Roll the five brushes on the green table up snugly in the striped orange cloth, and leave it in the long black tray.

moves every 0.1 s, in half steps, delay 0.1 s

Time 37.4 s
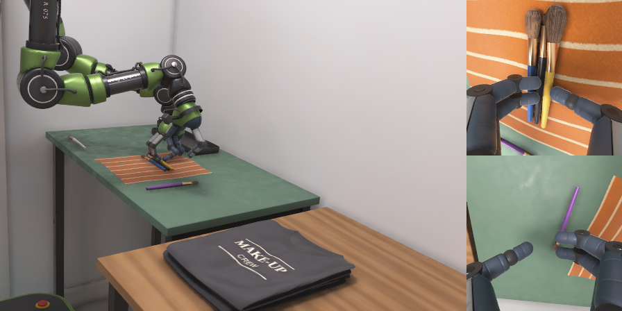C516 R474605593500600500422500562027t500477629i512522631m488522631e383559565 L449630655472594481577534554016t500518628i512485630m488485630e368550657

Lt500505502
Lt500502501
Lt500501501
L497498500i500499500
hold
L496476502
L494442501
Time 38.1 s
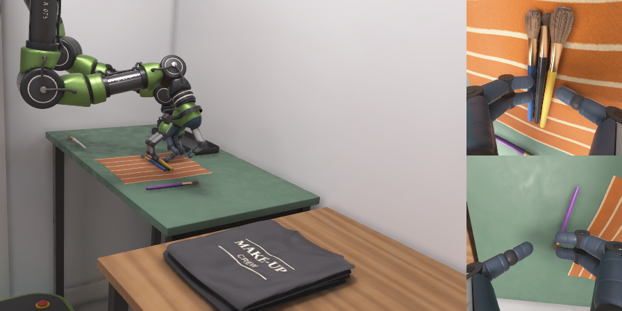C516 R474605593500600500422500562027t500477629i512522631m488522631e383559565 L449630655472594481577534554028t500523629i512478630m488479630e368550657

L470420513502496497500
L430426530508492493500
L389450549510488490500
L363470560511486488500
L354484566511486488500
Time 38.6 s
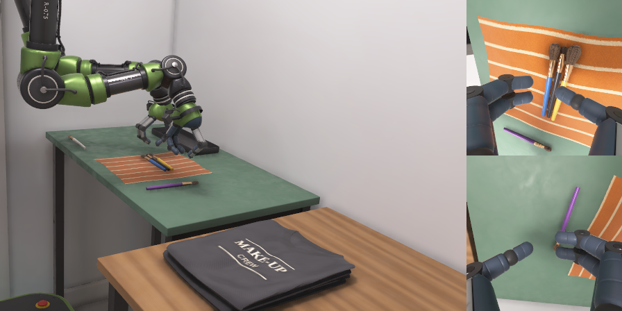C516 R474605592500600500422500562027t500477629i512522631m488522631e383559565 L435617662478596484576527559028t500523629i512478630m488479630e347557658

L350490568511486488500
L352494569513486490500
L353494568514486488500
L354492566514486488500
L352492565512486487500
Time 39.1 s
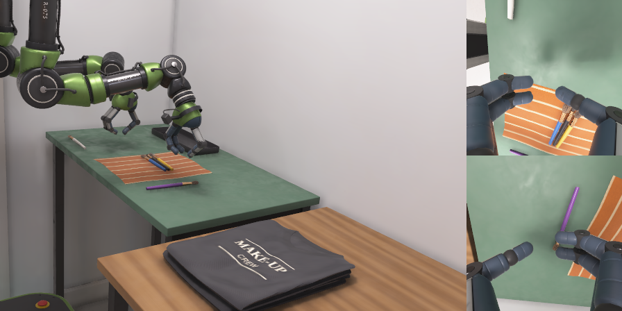C516 R473605593500600500422500562027t500477629i512522631m488522631e383559565 L408615675488599490571516568028t500523629i512478630m488479630e320559657

L352492565511486488500
L354492563513486490500
L364492559513486490500
L379494552513488490500
L413494537509492492500
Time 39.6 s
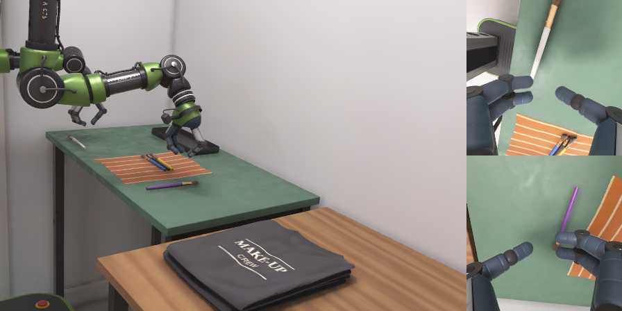C516 R473604593500600500422500562027t500477629i512522631m488522631e383559565 L378614689497600497565504576028t500523629i512478630m488479630e291552643

L450496520
L481498508503498500500
hold
hold
hold
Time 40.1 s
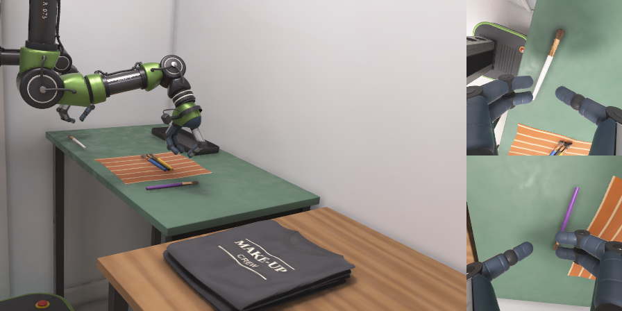C516 R473605593500600500422500562027t500477629i512522631m488522631e383559565 L369613693500600500563500578028t500523629i512478630m488479630e287547632

L500526500
L500552500
L500576500
L500580503
L499572502
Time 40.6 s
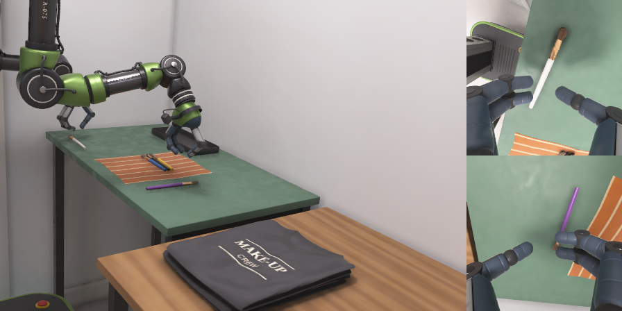C516 R473605593500600500422500562027t500477629i512522631m488522631e383559565 L369622693500600500563500578028t500523629i512478630m488479630e288548633

L500558500
L498544499
L498532499
L498520499
hold
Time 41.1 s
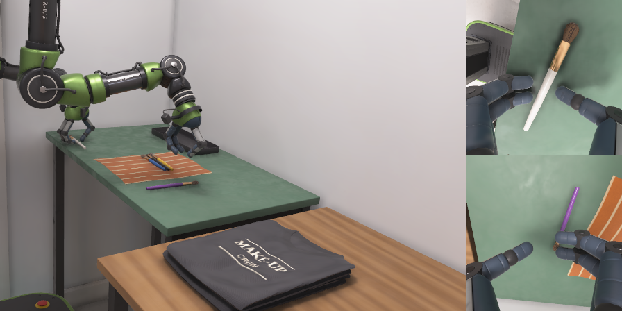C516 R473605593500600500422500562027t500477629i512522631m488522631e383559565 L370633694500600500563500578027t500522629i512478630m488479630e290550634

hold
hold
Lt500497501i500505500m500505500
hold
Lt500497501i500505500
Lt500496501i500505500m500505500
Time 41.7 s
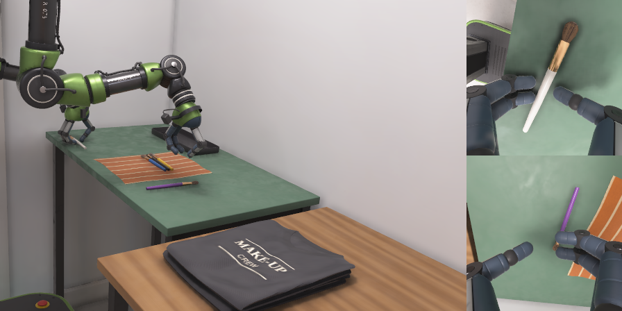C516 R473605593500600500422500562027t500477629i512522631m488522631e383559565 L370633694500600501563499578020t500519628i512482630m488482630e290550634

Li500505500m500505500
Lt500497501i500505500m500505500
Lt500497501i500505500m500505500
Lt500496501i500505500m500505500
Lt500502501i500505500m500499500
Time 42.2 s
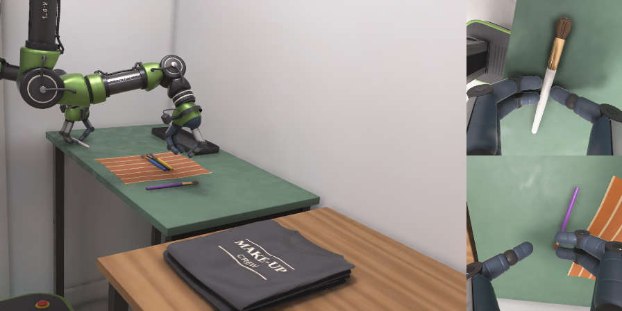C516 R473605593500600500422500562027t500477629i512522631m488522631e383559565 L370633694500600501563499578010t500515628i512489630m488488631e291550634

Li500505500
Lt500497499i500502498m500503498
Lt500493497i500503497m500507497
Lt500489495i500505496m500509496
hold
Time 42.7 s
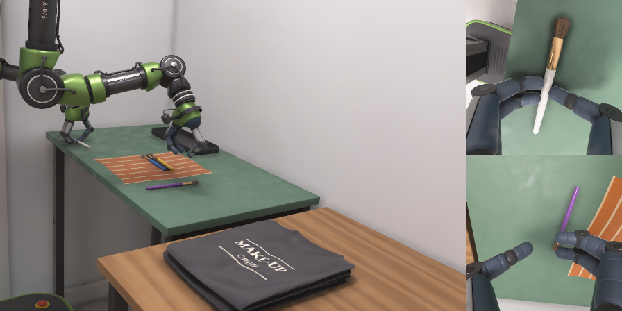C516 R473605593500600500422500562027t500477629i512522631m488522631e383559565 L370633693500600500563500578006t500513628i512491630m488489630e291550634

Lt500492496
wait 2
L497474498
L501444496500502500500
L525412486500504500500
L554404471500508500500
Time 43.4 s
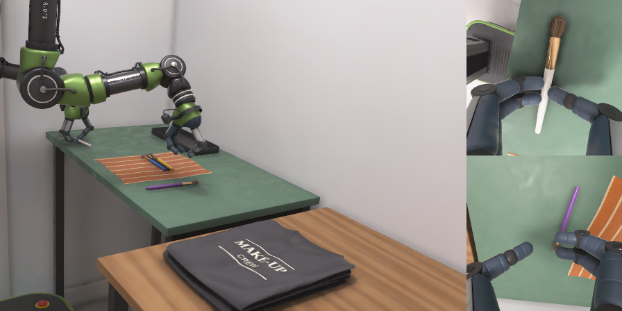C516 R473605593500600500422500562027t500477629i512522631m488522631e383559565 L370628693500600500563500578004t500512627i512491630m488491630e289549634

L591426451500510500500
L619460437500512500500
L638488428498514499500
L645498426498514499500
L646500424498516499500
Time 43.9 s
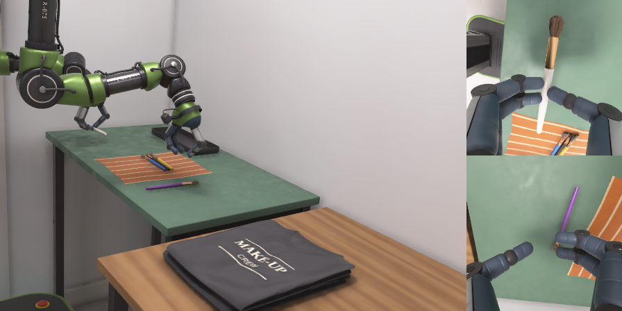C516 R473604593500600500422500562027t500477629i512522631m488522631e383559565 L388617684500600501568499573004t500512627i512491630m488491630e293553650

L646498421500514500500
L644498420499514502500
L643498422498514499500
L642498423498516499500
L640502425498516499500
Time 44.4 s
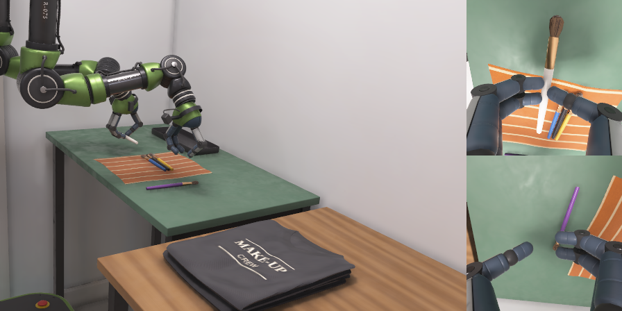C516 R474605593500600500422500562027t500477629i512522631m488522631e383559565 L419617667499600501576500565004t500512627i512491630m488491630e320559658

L627522433498514499500
L607544443498512499500
L566562464
L530562483
L505546496
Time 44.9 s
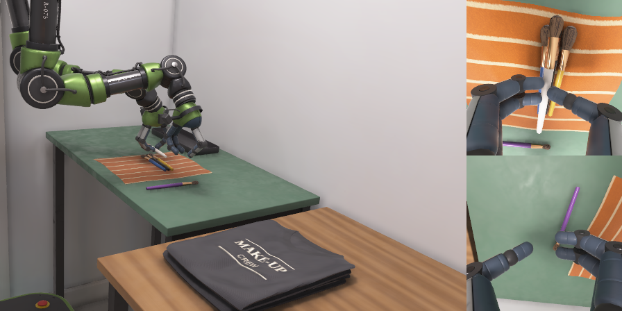C516 R474605593500600500422500562027t500477629i512522631m488522631e383559565 L445623654499600500582501558004t500512627i512491630m488491630e346557655

hold
hold
hold
hold
hold
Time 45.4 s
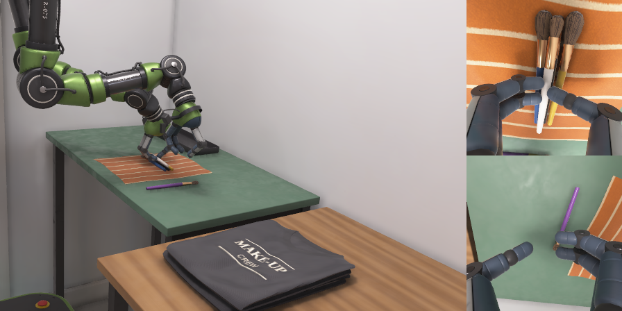C516 R473605593500600500422500562027t500477629i512522631m488522631e383559565 L446629653500600500582500557004t500512627i512491630m488491630e348557655

R482516521500518500500 L497498500t500496498i500503498m500503498
R466534542500538500500 Lt500499500i500501500m500501500
R456548557500550500500 L497496500t500502500i500499500m500499500
R458548556500550500500 L497490500t500503500i500497500m500497500
R471532539500536500500 L497462500500498500500t500504500i500496500m500496500
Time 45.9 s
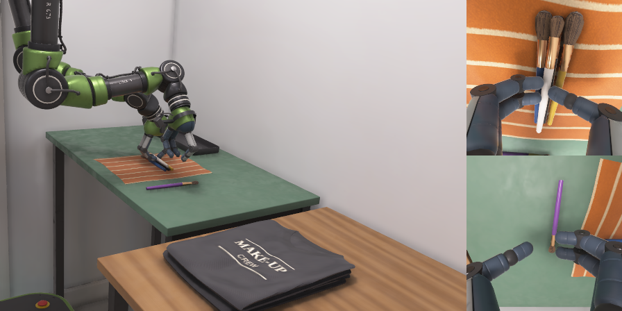C516 R469610599500600500436500577027t500477629i512522631m488522631e385559565 L446629653500600500582500557007t500514628i512490630m488490630e348557655

L495432504500494500500t500508500i500490500m500490500
L475408521500480500500t500507501i500490500m500491500
R496500499 L451404543500468500500m500493500
L424420568500454500500t500502501
L408440586500446500500i500498501m500498501
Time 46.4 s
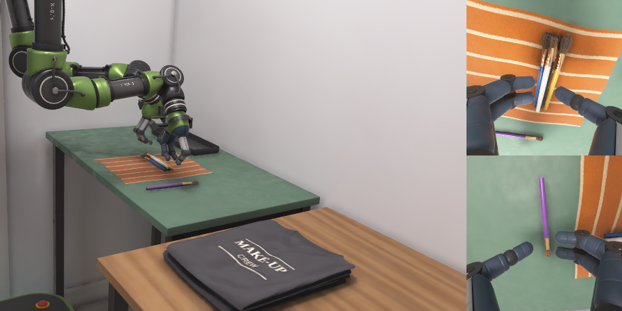C516 R466614603500600500446500584027t500477629i512522631m488522631e387559566 L442614658500600500574500567025t500522629i512480630m488480630e344558655

L400456598502440501500t500501501
L397460603502438501500
L395462601502438501500
L395462601500438503500
L396462600500440503500
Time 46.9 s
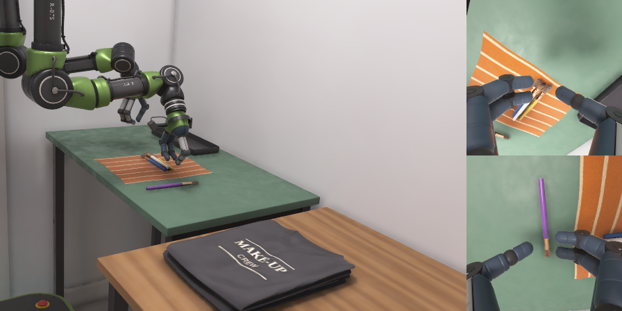C516 R466614603500600500446500584027t500477629i512522631m488522631e387559566 L419603680501600500535500594028t500523630i512478631m488478631e327560658

L396462600502440501500
L395462601502440501500
L395462601502438501500
L395460601502438501500
L397462598502440501500
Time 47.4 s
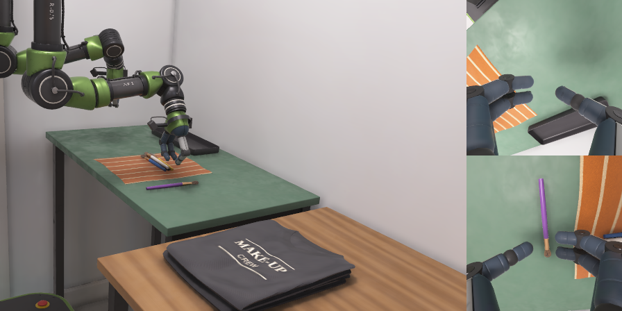C516 R466614603500600500446500584027t500477629i512522631m488522631e387559566 L400596699501600499496501600028t500523630i512478631m488478631e320559656

L407466588502446501500
L424472573502456501500
L449484545500472503500
L475492524
L492498507502494501500
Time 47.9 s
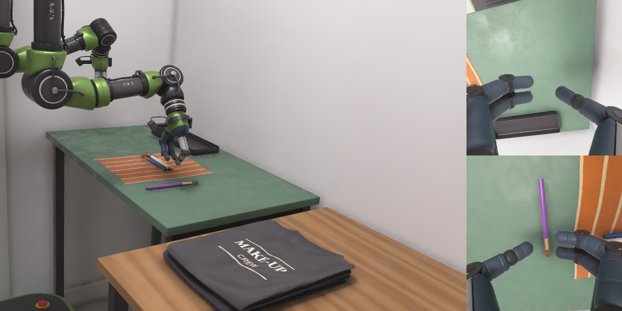C516 R466614603500600500446500584027t500477629i512522631m488522631e387559566 L383590715500600499464501593028t500523630i512478631m488478631e320559654

L499498502502498501500
L498498499
R498498499
hold
hold
R500498500
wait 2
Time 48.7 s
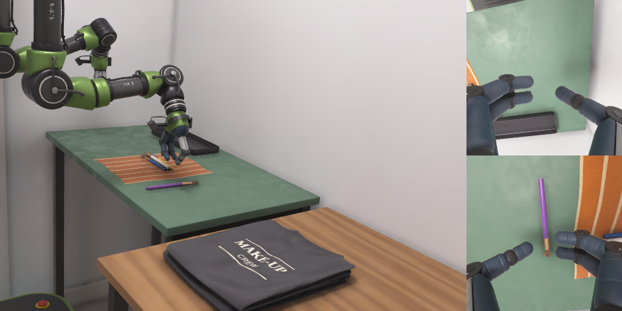C516 R466613603500600500446500584027t500477629i512522631m488522631e387559566 L383590715500600500463500593028t500523630i512478631m488478631e320559654

R500500500
hold
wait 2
R498524499
R500550500
R500574500
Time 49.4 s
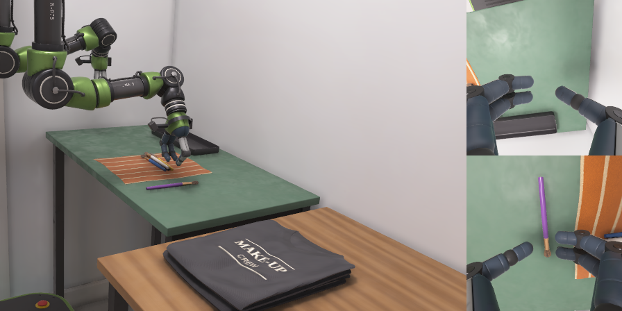C516 R466617603500600500446500584027t500477629i512522631m488522631e387559566 L383590715500600500463500593028t500523630i512478631m488478631e320559654

R500580500
R500570500500500500500
R498556499
R498542499
R498532499
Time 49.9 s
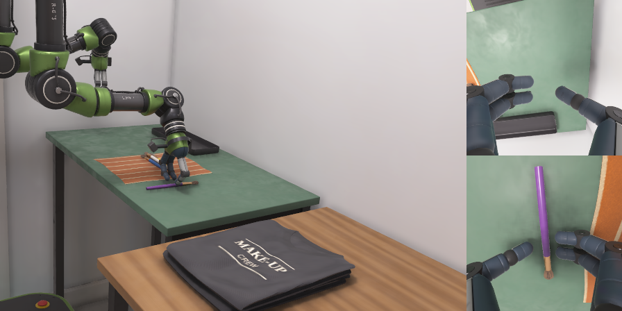C516 R467631603500600500446500584027t500477629i512522631m488522631e389560567 L383590715500600500463500593028t500523630i512478631m488478631e320559654

R498520499
hold
Rt500499501
hold
Rt500499502
hold
Rt500503501i500495500m500495500
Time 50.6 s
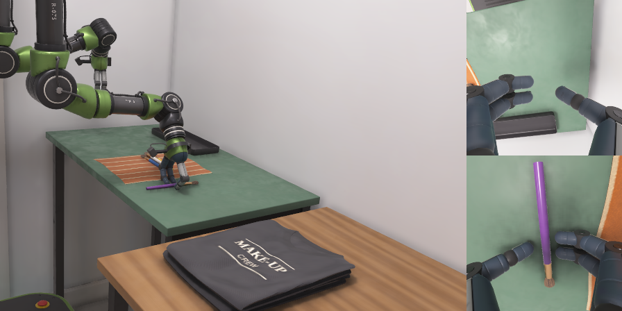C516 R467633603500600500446501584027t500478628i512522631m488522631e389560567 L383590715500600500463500593028t500523630i512478631m488478631e320559654

hold
Rt500504501i500495500m500495500
Rt500503501i500495500m500495500
Rt500503501i500495500m500495500
Rt500503501i500495500m500495500
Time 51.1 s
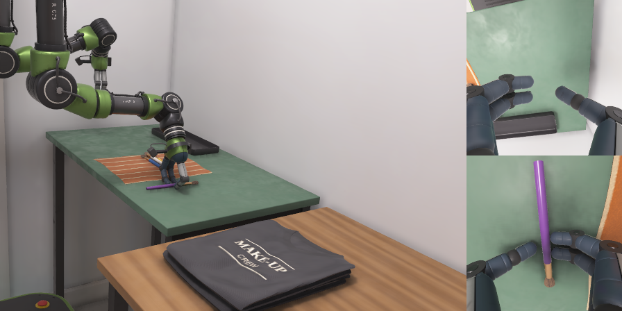C516 R467633603501600500446501584016t500482628i512515630m488515631e389560568 L383590715500600500463500593028t500523630i512478631m488478631e320559654

Rt500503501i500495500m500495500
Rt500503501i500495500m500495500
Rt500503501i500495500m500495500
Rt500500501i500499499m500499499
Rt500504498i500497498m500497498
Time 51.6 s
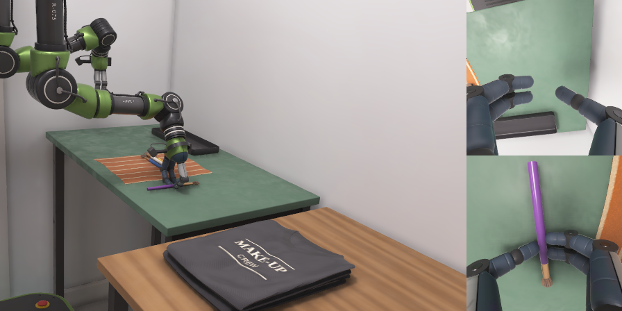C516 R467633603500600500446500584007t500485629i512510631m488510631e389560568 L383590715500600500463500593028t500523630i512478631m488478631e320559654

Rt500507495i500495496m500495496
Rt500508495i500494496m500494496
Rt500508496i500493497m500493497
hold
hold
R497476498499498502500i500494497m500494497
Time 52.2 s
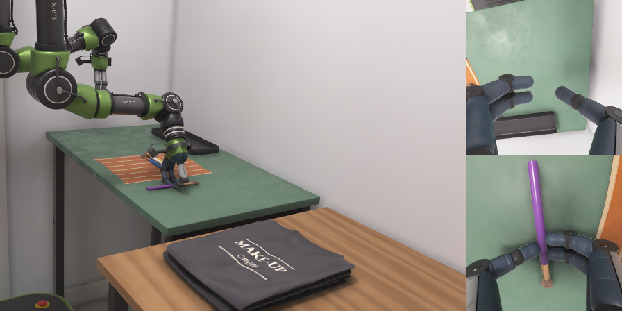C516 R467633603500600500445500584005t500487627i512509630m488509630e389560568 L383590715500600500463500593028t500523630i512478631m488478631e320559654

R497450500499494502500
R494418511500486503500
R489406524501476506500
R482424544500458510500
R476452562502442514500
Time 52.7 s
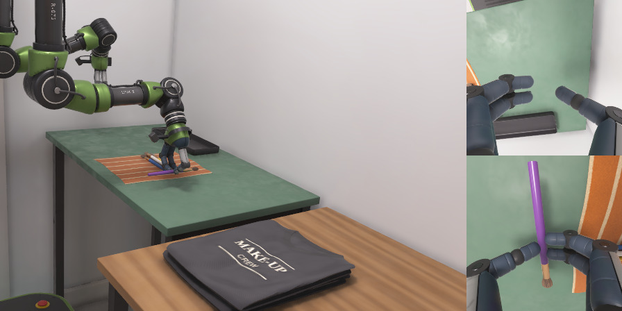C516 R465619607497600500435498576005t500487627i512509630m488509630e388559566 L383590715500600500463500593028t500523630i512478631m488478631e320559654

R471480576502430517500
R471492583504426518500
R468498586504424518500
R467500588504426518500
R469498589506426519500
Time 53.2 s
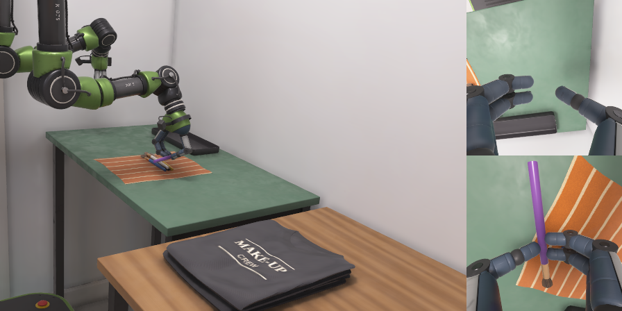C516 R459617624485599496406487533005t500487627i512509630m488509630e391560569 L383590715500600500463500593028t500523630i512478631m488478631e320559654

R467500588506426519500
R469498589506424519500
R467500588504424518500
R469498589504426518500
R467504585504428518500
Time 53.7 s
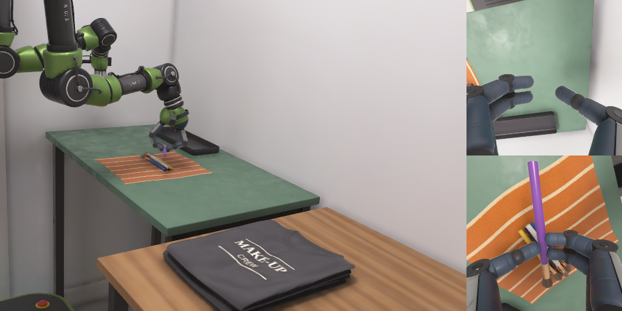C516 R453617641476596489405475484005t500487627i512509630m488509630e396559575 L383590715500600500463500593028t500523630i512478631m488478631e320559654

R471522573505436516500
R476544559505448514500
R487558535504466511500
R492558517502482507500
R496540502
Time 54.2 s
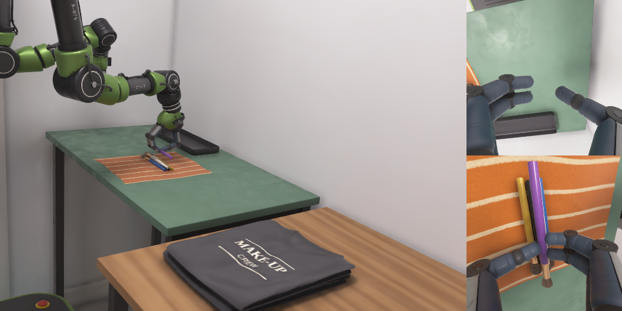C516 R448625655472594480422465447005t500487627i512509630m488509630e402558585 L383590715500600500463500593028t500523630i512478631m488478631e320559654

hold
R500504497
R500500497501500498500
hold
hold
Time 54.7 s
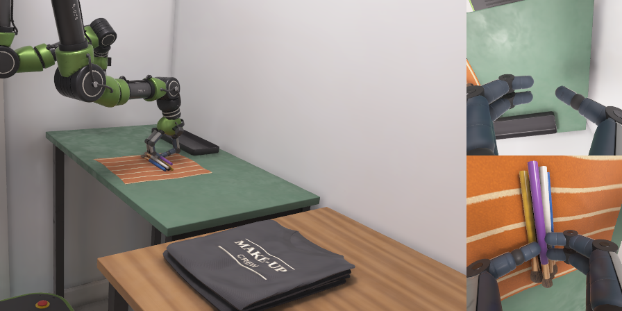C516 R448628655472594480423466447005t500487627i512509630m488509630e402558585 L383590715500600500463500593028t500523630i512478631m488478631e320559654

Rt500504498i500497498m500497498
Rt500499500i500499500m500499500
R498498499t500499500i500501500m500501500
Rt500498500i500503500m500503500
Rt500497500i500504500m500504500
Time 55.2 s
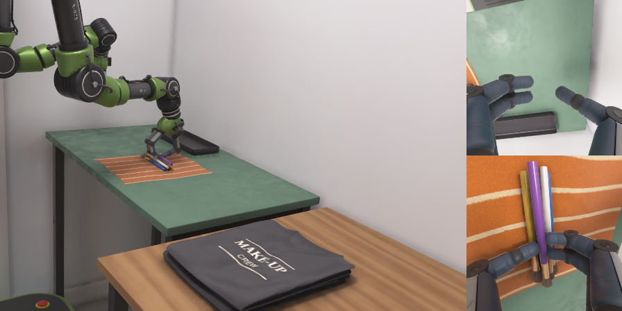C516 R448628655472594480423466447009t500485628i512511630m488511630e402558585 L383590715500600500463500593028t500523630i512478631m488478631e320559654

Rt500492500i500511500m500511500
Rt500493501
Rt500496501
hold
hold
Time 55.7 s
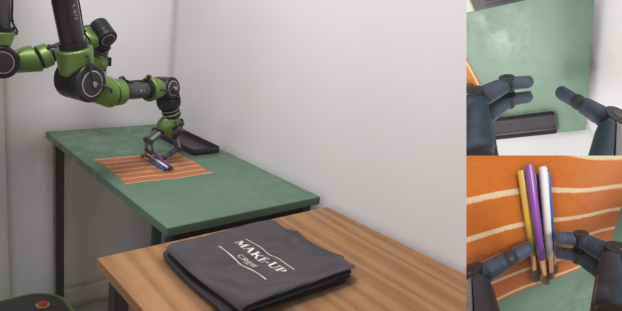C516 R448628655472594480423466447027t500478629i512521630m488521630e402558585 L383590715500600500463500593028t500523630i512478631m488478631e320559654

hold
R498496499
R501482498
R501454498
R510434497504500495500
R523428492511500486500
R537436487518500476500
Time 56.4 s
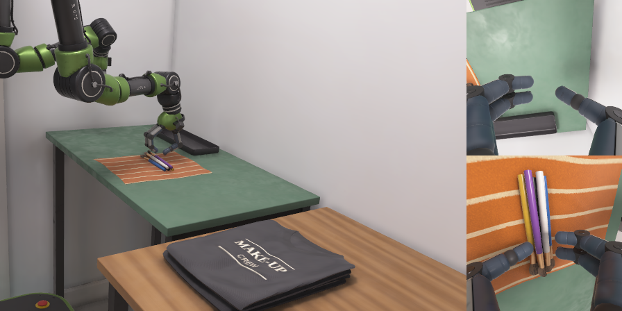C516 R448622655473594481422467446027t500478629i512521630m488522630e402558584 L383590715500600500463500593028t500523630i512478631m488478631e320559654

R549446484524500468500
R554456485523500465500
R551464485522500467500
R537472490516500475500
R522484494511500486500
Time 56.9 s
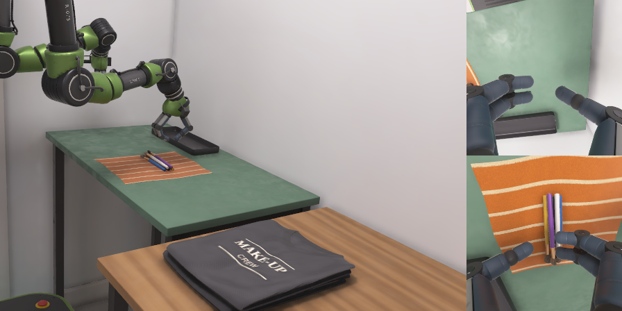C516 R459611653493600495418492443027t500478629i512521630m488522630e396559576 L383590715500600500463500593028t500523630i512478631m488478631e320559654

hold
hold
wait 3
Li500499500
Lt500507506i500494506m500494506
Lt500523515i500478515m500478515
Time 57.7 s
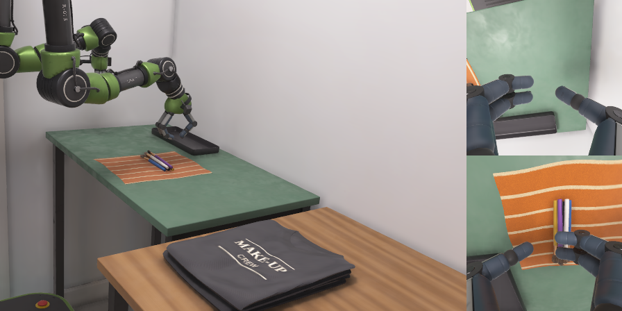C516 R462609652500600500418500443027t500478629i512521630m488522630e395559574 L383590715500600500463500593028t500523630i512478631m488478631e320559654

Lt500540516i500460516m500460516
Lt500540510i500456509m500456509
hold
Lt500513499i500485498m500485498
Lt500507499
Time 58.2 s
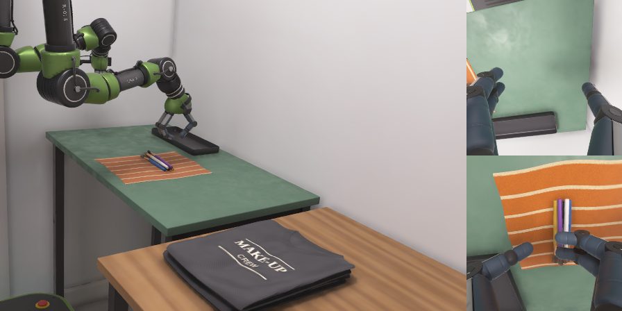C516 R462609652499600500418500443027t500478629i512521630m488522630e395559574 L383590715500600500463500593121t500568647i512430648m488430648e320559654

Lt500504499
Rt500499501i500501501m500501501
Rt500493507i500506506m500506506
Rt500477516i500522515m500522515
Rt500460516i500540516m500540516
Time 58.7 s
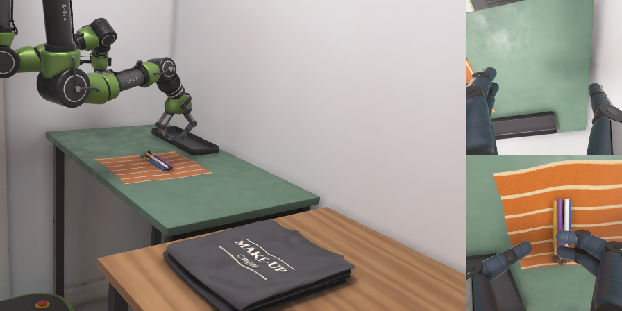C516 R462609652499600500418500443035t500473633i512525634m488525634e395559574 L383590715500600500463500593126t500575646i512426647m488426647e320559654

Rt500459509i500544509m500544509
hold
Ri500515498m500515498
Rt500493499i500505499m500505499
hold
